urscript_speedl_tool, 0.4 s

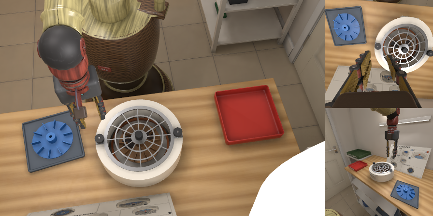R -186 771 386, 0 100 0, 96 0 27, 40. Camera 1025, 0 88 47, 100 0 0

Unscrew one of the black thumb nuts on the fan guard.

speedl(in_tool([-0.001, -0.001, 0.077, 0.00, 0.00, 0.00]), a=5)
rq_move(178)
